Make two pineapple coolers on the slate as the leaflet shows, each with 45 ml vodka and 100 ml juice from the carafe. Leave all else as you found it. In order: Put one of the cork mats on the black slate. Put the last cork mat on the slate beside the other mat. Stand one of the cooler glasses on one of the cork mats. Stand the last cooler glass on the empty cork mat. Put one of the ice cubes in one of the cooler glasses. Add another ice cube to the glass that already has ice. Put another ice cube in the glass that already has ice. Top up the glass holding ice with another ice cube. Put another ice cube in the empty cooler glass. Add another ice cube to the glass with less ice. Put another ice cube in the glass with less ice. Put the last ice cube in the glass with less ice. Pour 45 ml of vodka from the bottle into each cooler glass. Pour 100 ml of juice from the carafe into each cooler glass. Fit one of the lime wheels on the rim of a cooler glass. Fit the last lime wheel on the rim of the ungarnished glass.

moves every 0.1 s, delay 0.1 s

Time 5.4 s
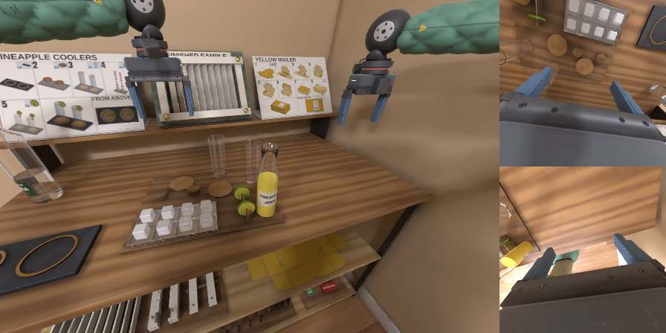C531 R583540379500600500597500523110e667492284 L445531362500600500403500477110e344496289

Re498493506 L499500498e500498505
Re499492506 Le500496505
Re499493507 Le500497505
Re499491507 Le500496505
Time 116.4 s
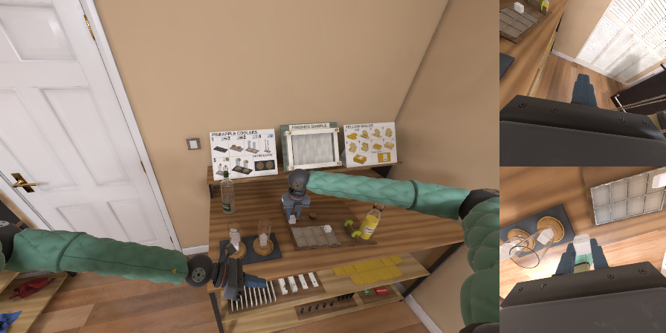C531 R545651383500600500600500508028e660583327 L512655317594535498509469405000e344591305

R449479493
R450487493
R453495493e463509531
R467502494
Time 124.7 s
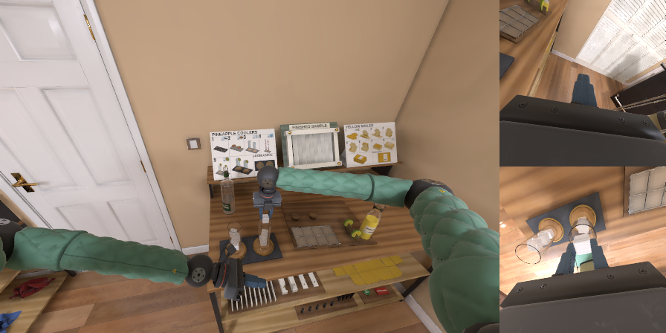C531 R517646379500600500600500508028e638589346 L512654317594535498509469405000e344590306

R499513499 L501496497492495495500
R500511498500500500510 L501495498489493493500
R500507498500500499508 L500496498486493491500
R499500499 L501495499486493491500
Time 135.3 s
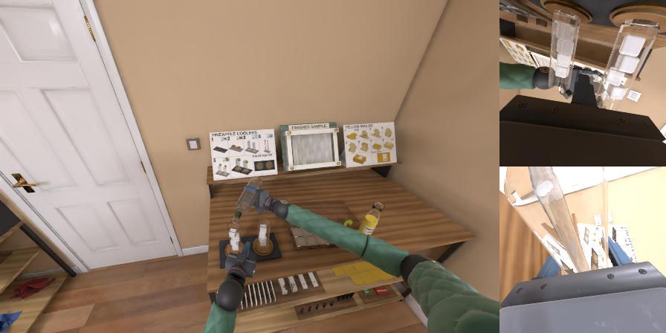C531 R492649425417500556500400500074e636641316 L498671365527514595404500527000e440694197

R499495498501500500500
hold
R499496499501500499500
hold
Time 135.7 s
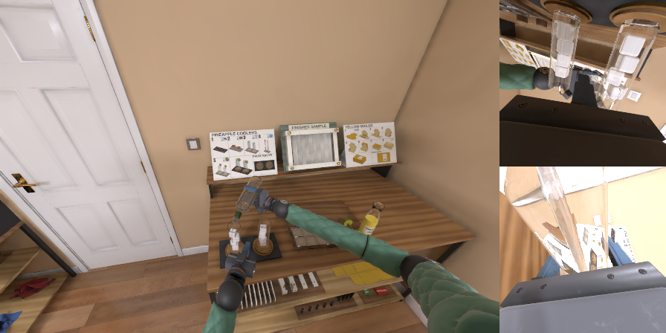C531 R492648425417499556500400499074e636641316 L498671365527514595404500527000e440694197

hold
hold
hold
hold
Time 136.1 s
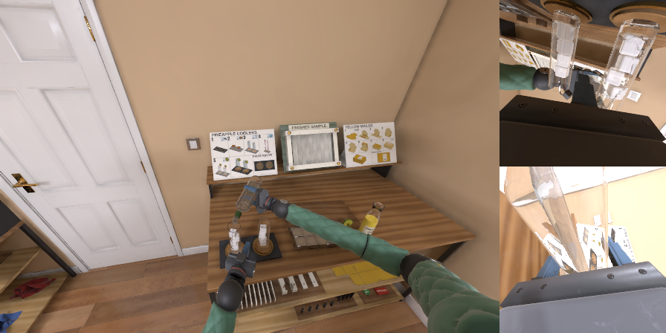C531 R492648425417500556499400499074e636641316 L498671365527514595404500527000e440694197

hold
hold
hold
hold
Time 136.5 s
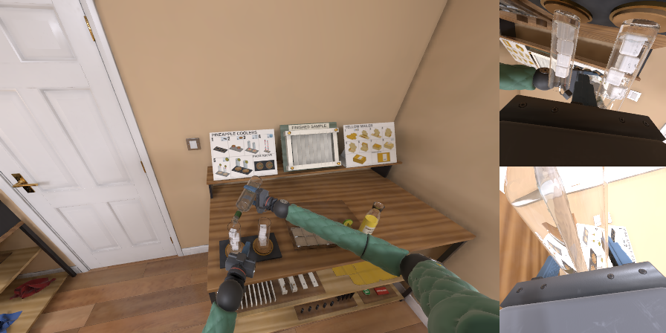C531 R492648425417500556499400499074e636641316 L498671365527514595404500527000e440694197

hold
hold
hold
hold
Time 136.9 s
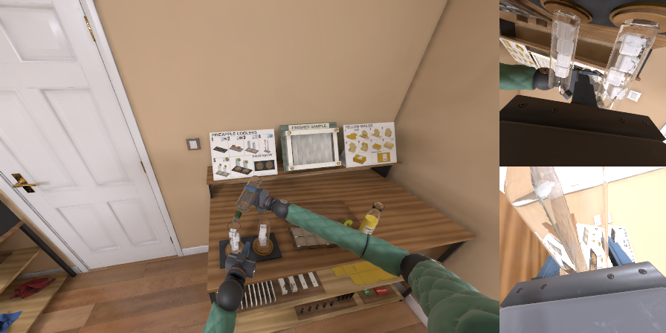C531 R492648425417500556499400499074e636641316 L498671365527514595404500527000e440694197

hold
hold
hold
hold
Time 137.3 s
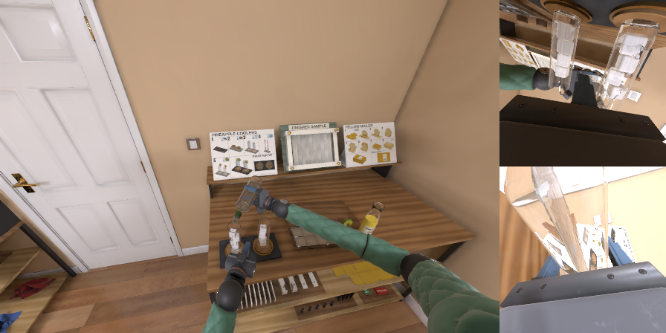C531 R492648425417500556499400499074e636641316 L498671365527514595404500527000e440694197

hold
hold
hold
hold
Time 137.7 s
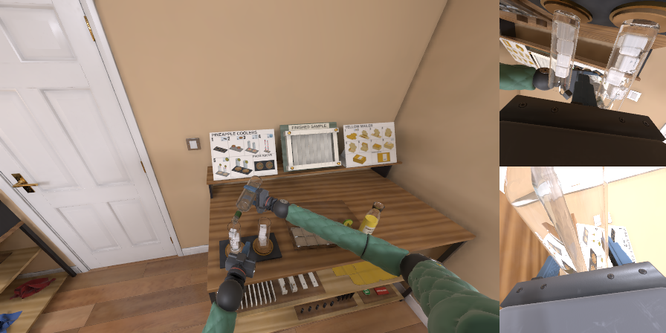C531 R492648425417500556499400499074e636641316 L498671365527514595404500527000e440694197

hold
hold
hold
hold
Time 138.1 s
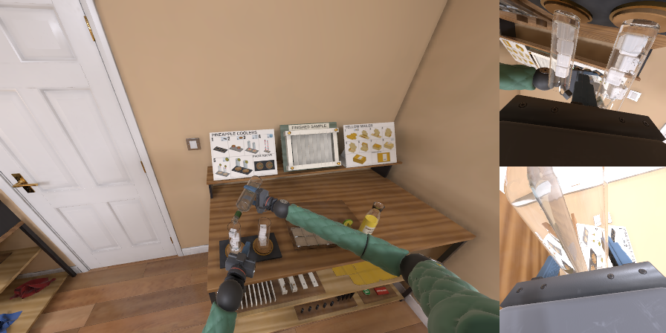C531 R492648425417500556499400499074e636641316 L498671365527514595404500527000e440694197

hold
hold
hold
hold
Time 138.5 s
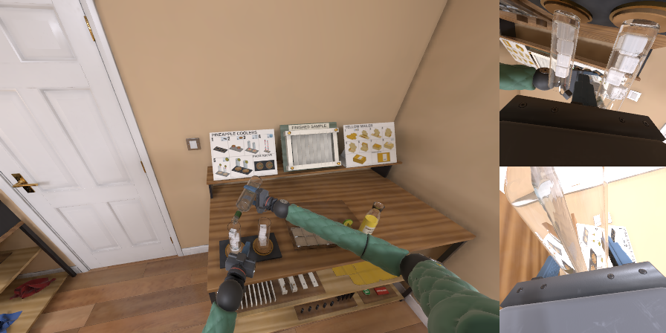C531 R492648425417500556499400499074e636641316 L498671365527514595404500527000e440694197

hold
hold
R500499498499500501500
R500502498497500501500
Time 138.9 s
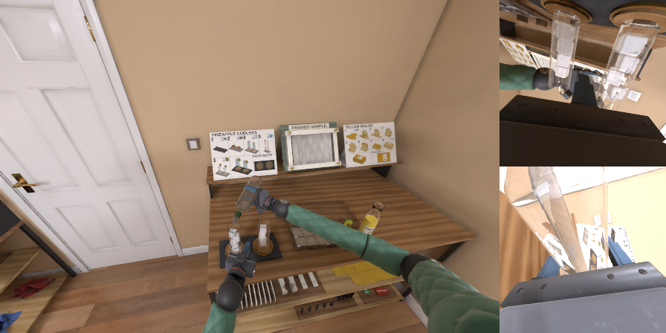C531 R492648425417500556499400499074e636641316 L498671365527514595404500527000e440694197

R499505499496500502500
R499506499495500502500
R499507499495500502500
R499505499495500502500
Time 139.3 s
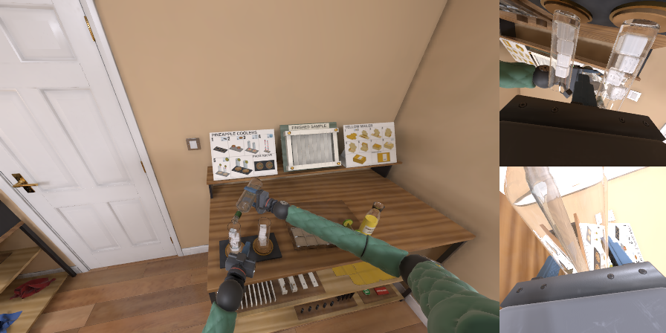C531 R492651425417501555502400506074e636641316 L498671365527514595404500527000e440694197

R499505498495500501500
R501504498495500501500
R509504499495502502500
R520504500495504502500
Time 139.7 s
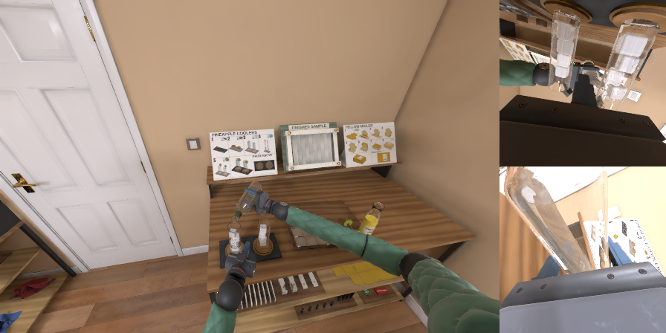C531 R492655425417504555505401515074e636640317 L498671365527514595404500527000e440694197

R535500501497504501500
R546496502500505501500
R551496503501505500500
R550498503501504500500
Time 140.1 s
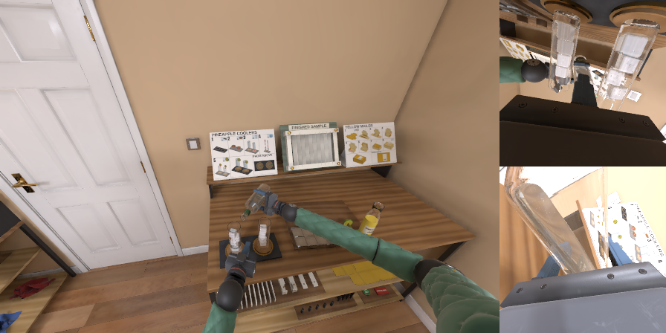C531 R507656426420505560509402520074e644639309 L498671365527514595404500527000e440694197

R549498504501505500500
R545499503501506500500
R535497502502505499500
R522495500503503498500
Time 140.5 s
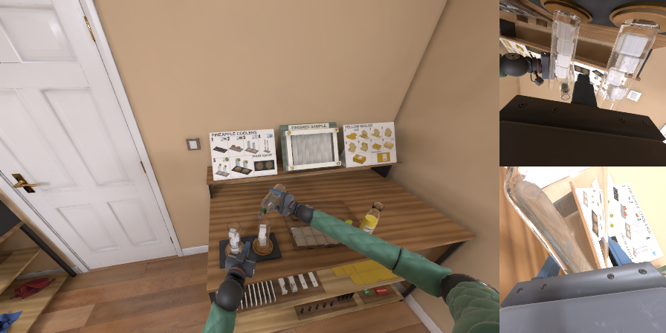C531 R528657428425505566510402519074e652638298 L497671365527514595404499527000e439694197

R511492500505502498500
R503490500506501497500
R499491499506500497500
R499490499504500498500
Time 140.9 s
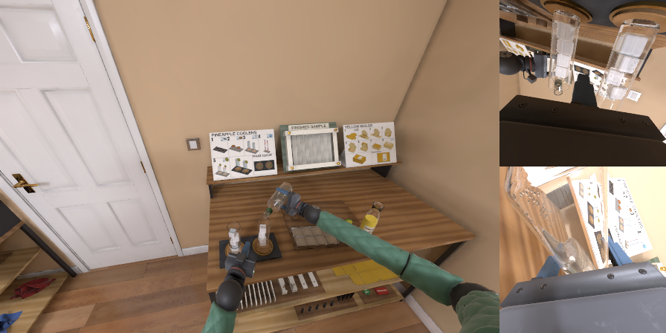C531 R535655429428504569508401514074e653639294 L497671365527514595404500527000e439694197

R499493498503500498500
R499495499502500499500
hold
R499497498500500500500
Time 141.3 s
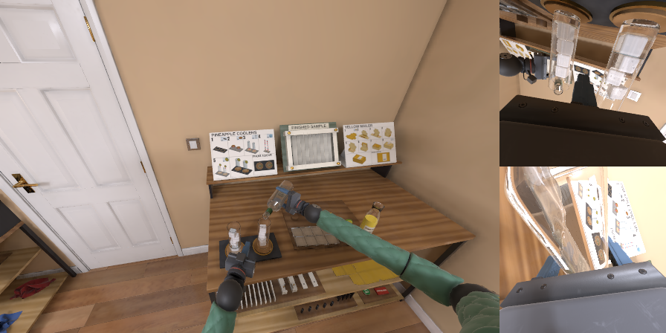C531 R535654429428503569506401509074e653639293 L497671365527514595404500527000e439694197

hold
hold
R499493499503500499500
R499490499505500497500
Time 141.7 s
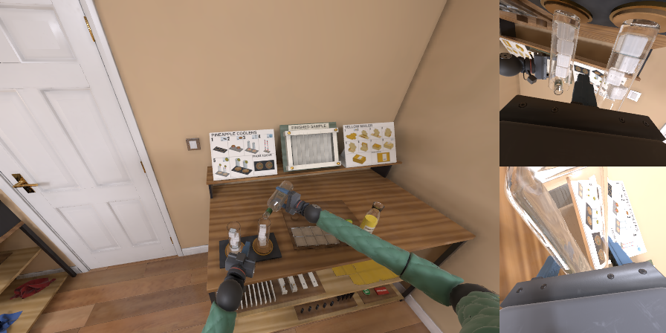C531 R535654429428503569506401510074e653639293 L497671365527514595404500527000e439694197

R499489499505500497500
R500489499504500498500
R499490498504500498500
R499491498504500498500
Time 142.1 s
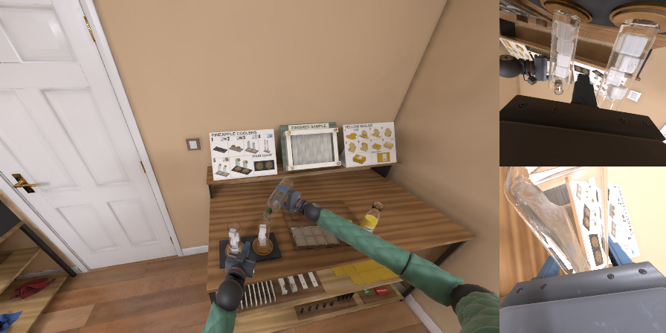C531 R535651429428501569503400504074e653639293 L497671365527514595404500527000e439694197

R499493498503500498500
R499493499502500499500
R499493499502500499500
R499494498502500499500
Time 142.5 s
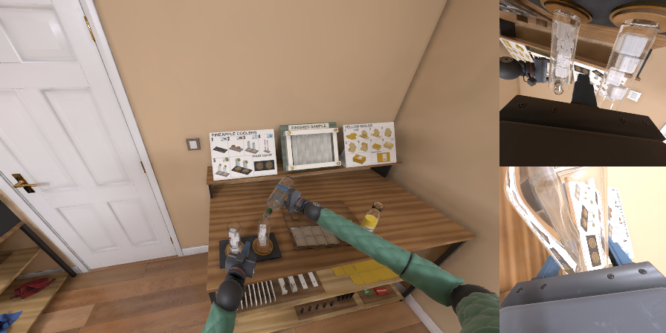C531 R535648429428500569500400500074e653639293 L497671365527514595404500527000e439694197

hold
R499495498501500499500
hold
hold
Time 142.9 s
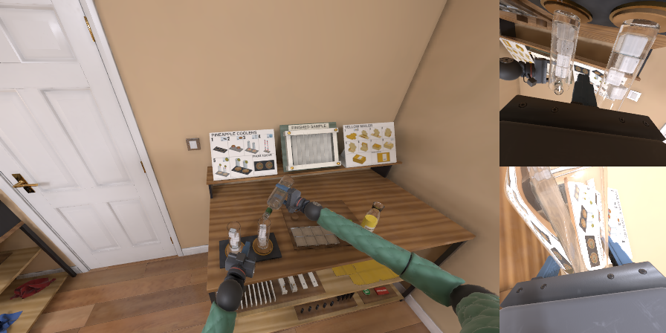C531 R535648429428500569499400498074e653639293 L497671365527514595404500527000e439694197

R499496498501500500500
hold
hold
hold
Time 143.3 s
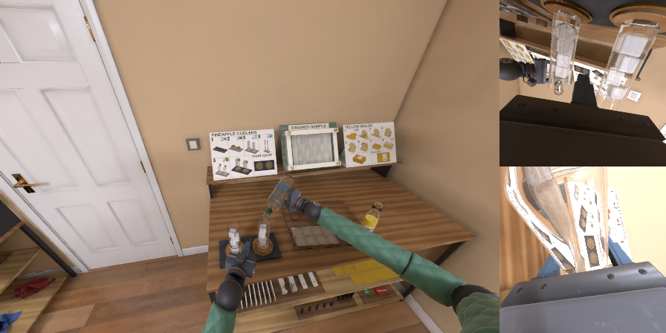C531 R535647429428499569499400498074e653639293 L497671365527514595404500527000e439694197

hold
hold
hold
hold
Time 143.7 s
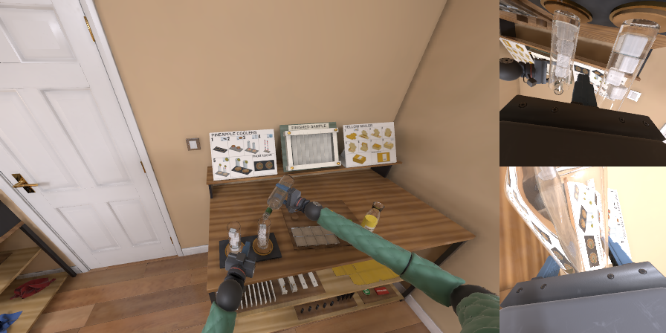C531 R535647429428499569499400498074e653639293 L497671365527514595404500527000e439694197

hold
hold
hold
R499497499
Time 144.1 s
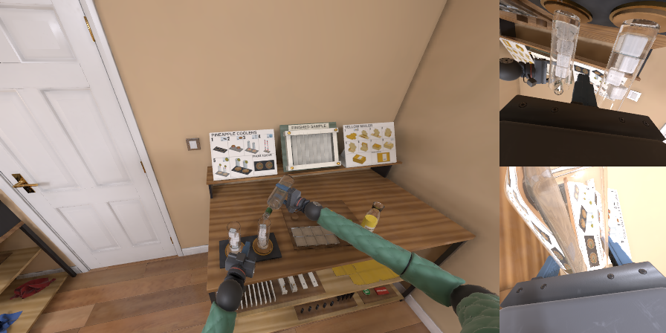C531 R535647429428499569499400498074e653639293 L497671365527514595404500527000e439694197

hold
hold
hold
hold
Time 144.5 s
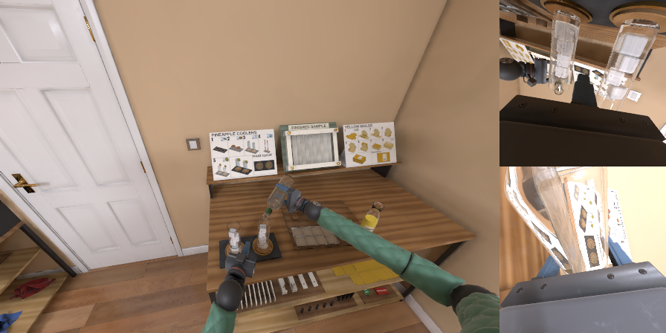C531 R535647429428499569499400498074e653639293 L497671365527514595404500527000e439694197

hold
hold
hold
hold
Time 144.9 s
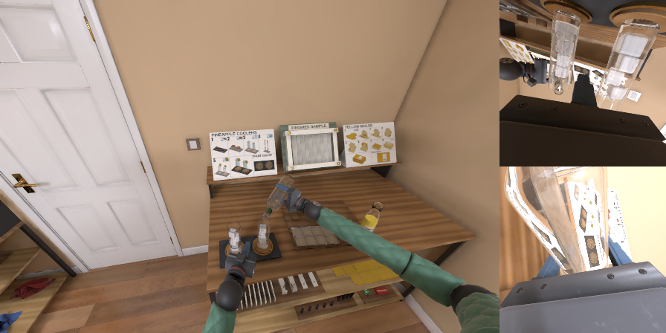C531 R535647429428499569499400498074e653639293 L497671365527514595404500527000e439694197

hold
hold
hold
hold
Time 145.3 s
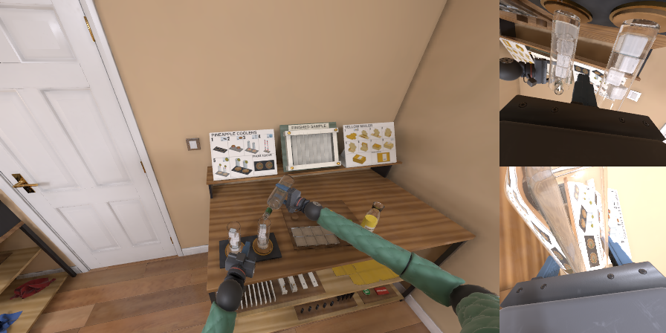C531 R535647429428499569499400498074e653639293 L497671365527514595404500527000e439694197

hold
hold
hold
hold
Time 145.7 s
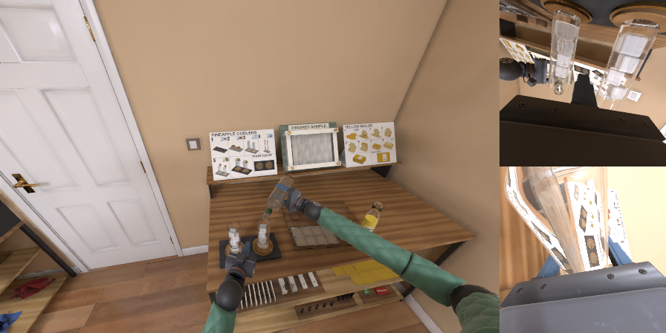C531 R535647429428499569499400498074e653639293 L497671365527514595404500527000e439694197

hold
hold
hold
hold
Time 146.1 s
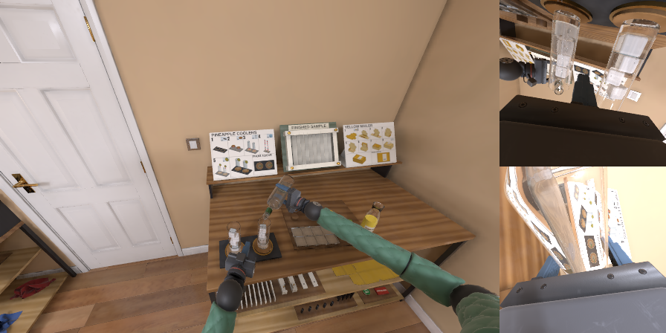C531 R535647429428499569499400498074e653639293 L497671365527514595404500527000e439694197

hold
hold
hold
hold
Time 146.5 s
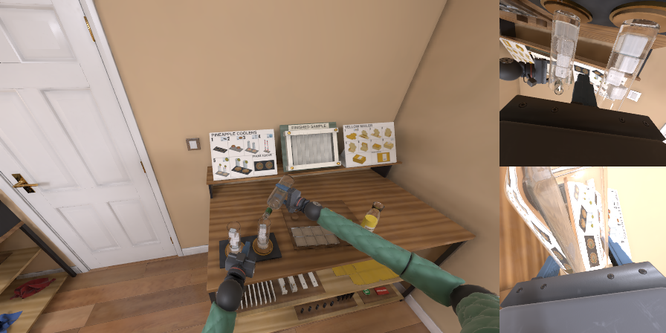C531 R535647429428499569499400498074e653639293 L497671365527514595404500527000e439694197

R500499499499500501500
R500502499497500502500
R499505499496500502500
R499506499496500502500
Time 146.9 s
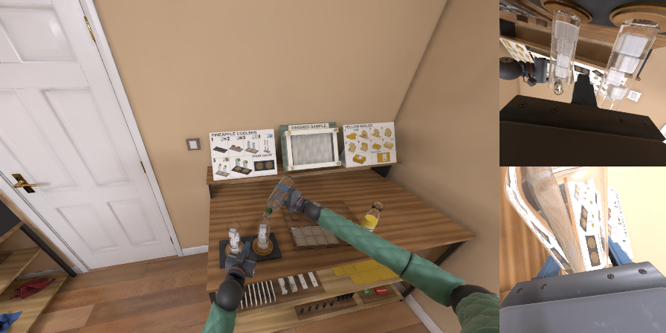C531 R535649429428500569501400500074e653639293 L497671365527514595404500527000e439694197

R499506499495500503500
R500506498495500503500
R500505498496500502500
R499505498495500503500
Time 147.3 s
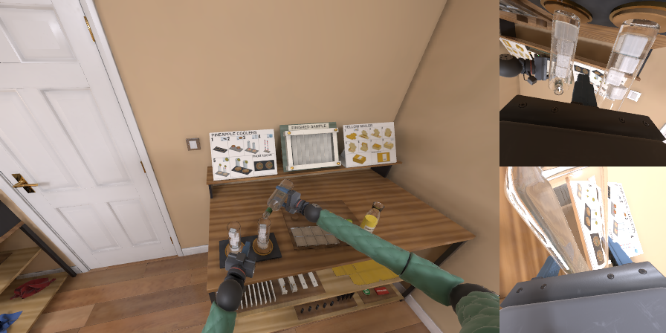C531 R535653429428502569505400509074e653639293 L497671365527514595404500527000e439694197

R498509498492500505500
R498513498489500506500
R499511498487500507500
R496507498485500508500
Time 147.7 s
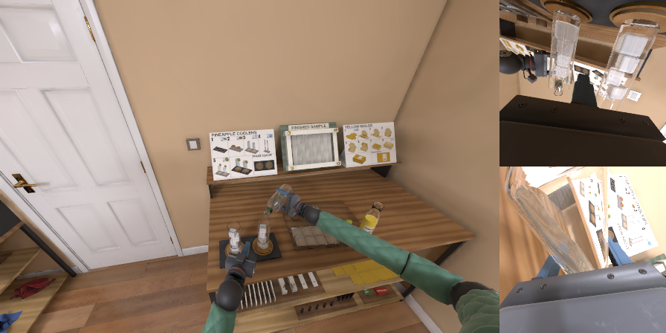C531 R535658429427506568513403522074e654638295 L497671365527514595404500527000e439694197

R484503502485500508500
R470500505486500508500
R461497507486500508500
R457495508485500508500
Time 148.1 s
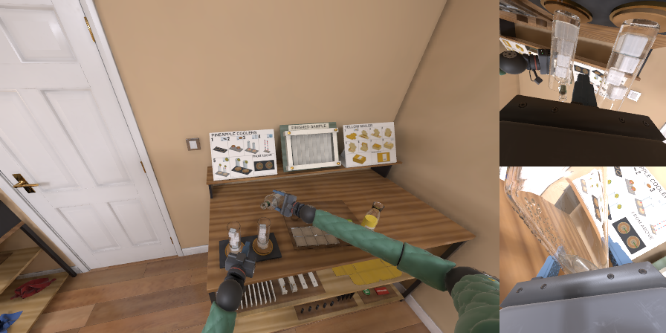C531 R528662430426512566525414544074e653632303 L497671365527514595404499527000e439694197

R457495509486500508500
R457495508486500508500
R458495507486500508500
R458494508486500508500
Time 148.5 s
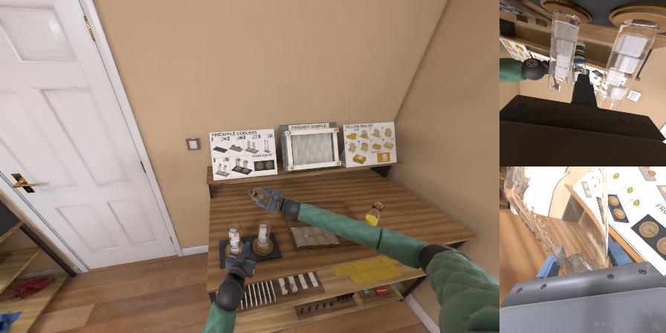C531 R509661434424518563537432564074e645628318 L497671365527514595404500527000e440694197

R457495508485499509500
R458494508485499508500
R458494508486500508500
R457494508486500508500
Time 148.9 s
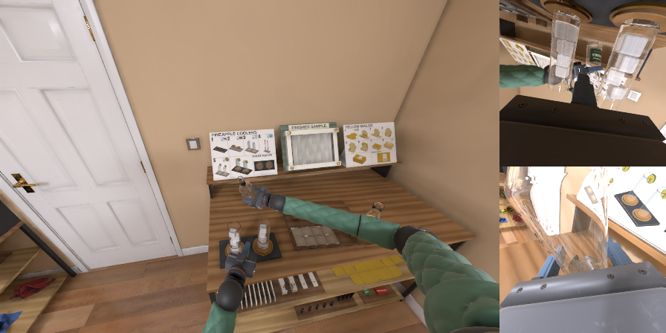C531 R491661439421522557544455578074e634624333 L497671365527514595404500527000e440694197

R457495508485500508500
R458494508485500508500
R459496507486500508500
R463498506487501507500
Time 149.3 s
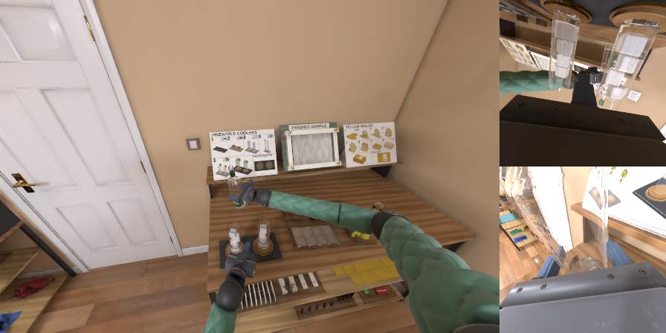C531 R472660443418524552548482586074e620620345 L498671364527514595404500527000e441694196

R473506504490500505500
R485514502495500503500
R494518500
R499518497
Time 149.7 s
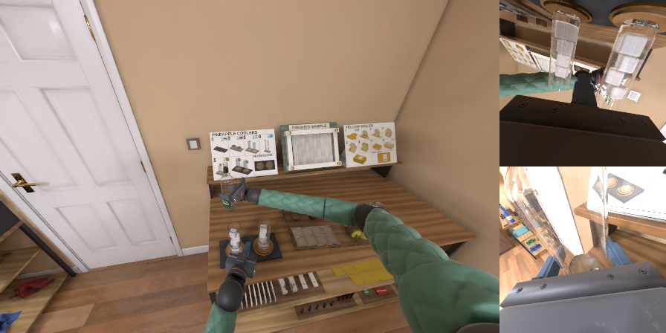C531 R460664446416524548549499587074e610619352 L498671364527514595404500527000e441694196

R500512497
R500506498
hold
R499499498
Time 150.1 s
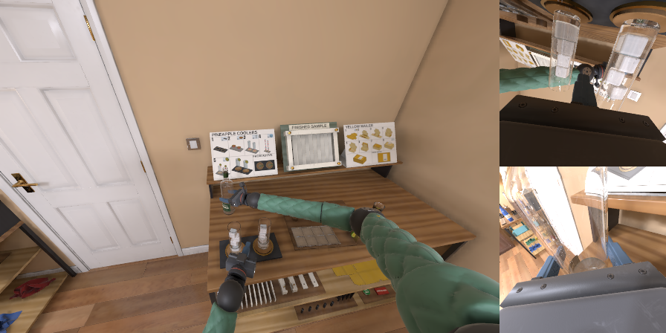C531 R460670445416524548549499587074e607623350 L498671364527514595404500527000e441694196

R499499498
hold
hold
hold
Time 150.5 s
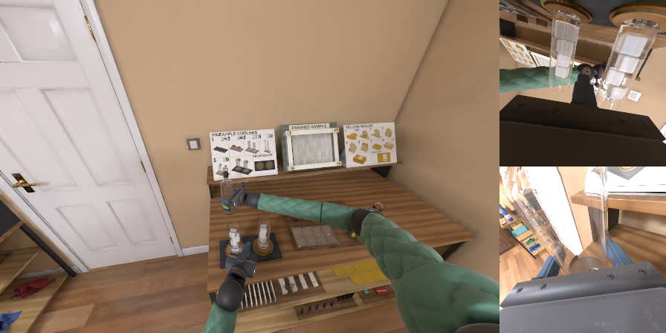C531 R460670446416524548550499587074e607623351 L498671365527514595404500527000e441694197

hold
hold
hold
hold
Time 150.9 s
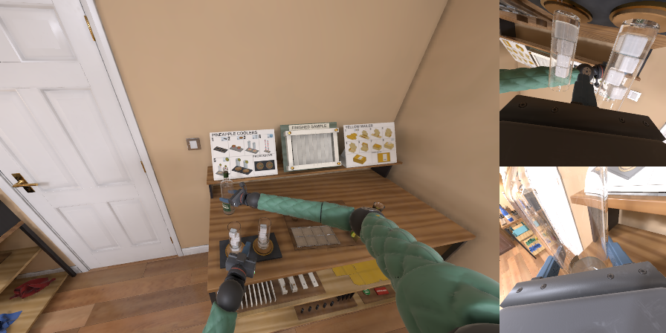C531 R460670446416524548550500587074e607623351 L498671365527514595404500527000e441694197

hold
hold
hold
R499501498500500500529
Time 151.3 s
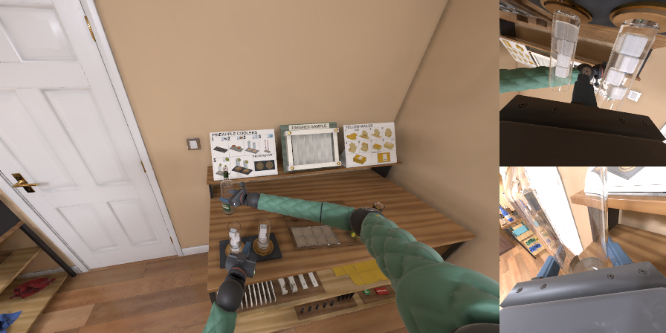C531 R460670446416524548550500587074e607623351 L498671365527514595404500527000e441694197

hold
R499500498500500500500
hold
hold
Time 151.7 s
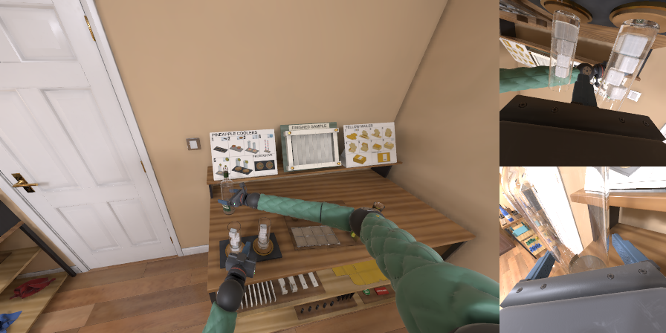C531 R460671446416524548550500587103e607623351 L498671365527514595404500527000e441694197

R505498495
R513498491
R527498484
R538497476
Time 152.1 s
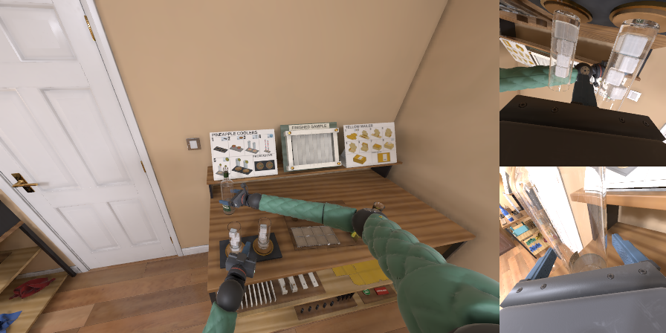C531 R463671444416524548550500587103e610623349 L498671365527514595404500527000e441694197

R545498475500502500500
R549499477500504500492
R548499481500506500500
R550500484500508500500
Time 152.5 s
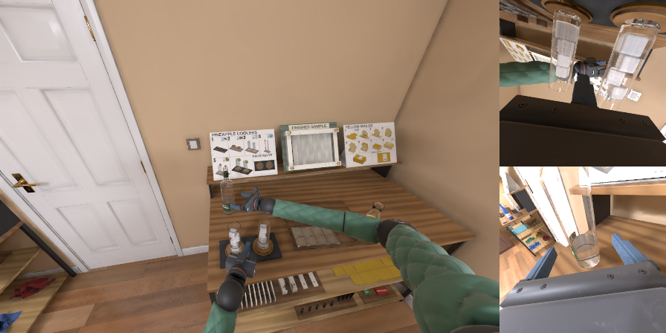C531 R482670435417524551552500585103e627626337 L498671365527514595404499528000e440694197

R546500486500509501500e526523456
R546500486501510500500e523523455
R547500485501510500500
R551500483500510500500
